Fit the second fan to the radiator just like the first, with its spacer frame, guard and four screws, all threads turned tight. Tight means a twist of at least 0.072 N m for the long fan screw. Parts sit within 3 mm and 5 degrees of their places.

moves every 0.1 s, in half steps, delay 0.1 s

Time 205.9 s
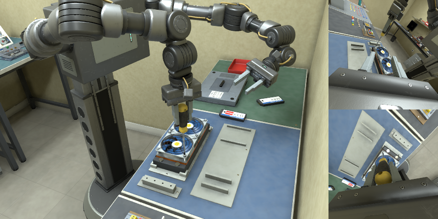C533 R505627429501600500404500471033e448538413 L558621467418527450443472577046e571581552

R499502503500626500500e503500503
R499502503500626500500e502506499
R500502500502626499500e500500500
R500502500502626499500e500502500
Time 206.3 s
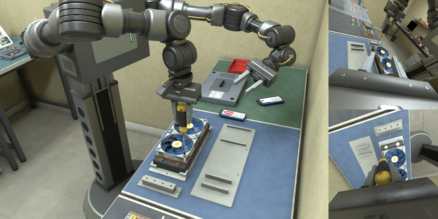C533 R505627429500600499416501555033e448538413 L558621467418527450443472577046e571581552

R500502500502624499500e500500500
R501502502502624499500e502502499
R500502500502626499500e501506497
R501502502500626500500e502506499
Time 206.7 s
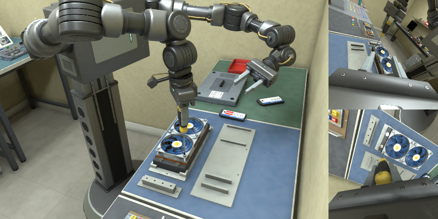C533 R505627429500600500487501599033e448538413 L558621467418527450443472577046e571581552

R500502500502602499500e502504499
R500502500502554499500
hold
hold
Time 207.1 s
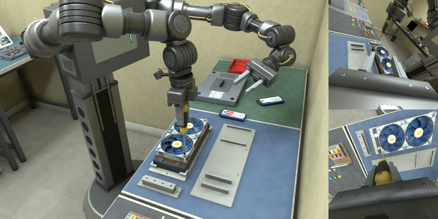C533 R505627429500600500543500590033e448538413 L558621467418527450443472577046e571581552

hold
R501498502
R500494500501492502500
R498492501501452502500
R498494501500408500500
